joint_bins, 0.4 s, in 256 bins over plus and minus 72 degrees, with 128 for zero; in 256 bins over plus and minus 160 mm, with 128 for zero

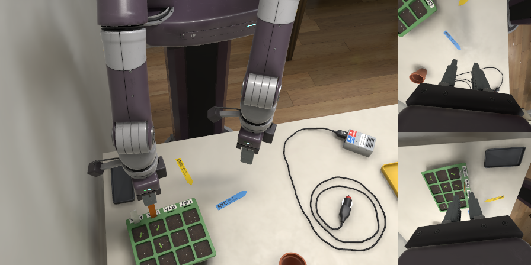R joints 15 41 28 81 -1 30 -107, 478 -300 174, 0 -1 -100, -100 -5 0, 22. L joints -31 47 17 81 0 37 85, 442 -43 186, -4 3 -100, -81 59 5, 36. Torso joints 846. Camera 866 -292 889, -58 17 -80, 29 96 0

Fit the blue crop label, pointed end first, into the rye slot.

128 128 128 128 128 128 128 60 126 151 126 108 128 124 187 97 128
